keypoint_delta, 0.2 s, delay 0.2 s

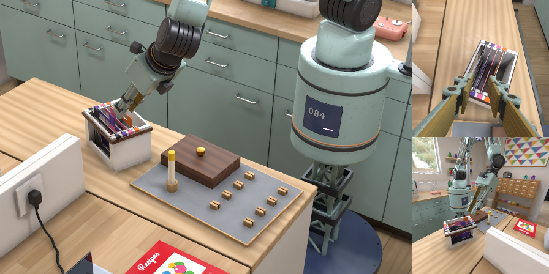R -198 1005 1601, -44 81 38, 66 0 76, 32. Base. Camera 1210, 1 57 82, 100 -2 0

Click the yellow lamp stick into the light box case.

R554498479489498458463498474 B500500500
